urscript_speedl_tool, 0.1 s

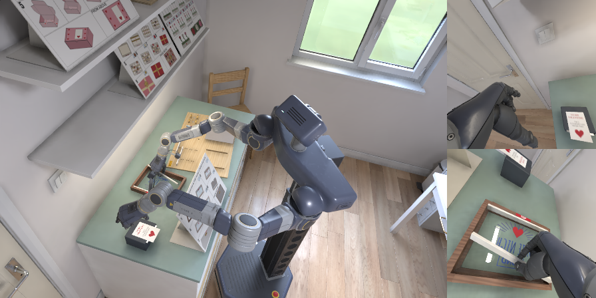R -233 1366 1128, 14 97 20, -59 24 -77, 0, tips 15 39 124, 16 55 125, 7 45 63, -10 42 56, -22 42 51. L -254 1018 609, -4 99 13, 98 2 19, 64, tips 15 7 125, 15 -101 125, 6 -44 74, -9 -40 66, -21 -40 60. Base. Camera 1422, 7 70 71, 100 -9 0

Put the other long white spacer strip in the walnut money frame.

speedl(in_tool([-0.002, 0.011, 0.069, 0.13, -0.04, -0.03]), a=5) # right
rq_move(254) # right
set_thumb([0.000, 0.000, 0.000]) # right
set_index([0.000, 0.000, 0.000]) # right
set_middle([0.000, 0.000, 0.000]) # right
set_ring([0.000, 0.000, 0.000]) # right
set_little([0.000, 0.000, 0.000]) # right
speedl(in_tool([0.000, 0.000, 0.000, 0.00, 0.00, 0.00]), a=5) # left
rq_move(86) # left
set_thumb([0.000, 0.000, 0.000]) # left
set_index([0.000, 0.000, 0.000]) # left
set_middle([0.000, 0.000, 0.000]) # left
set_ring([0.000, 0.000, 0.000]) # left
set_little([0.000, 0.000, 0.000]) # left
set_base([0.000, 0.000, 0.00])
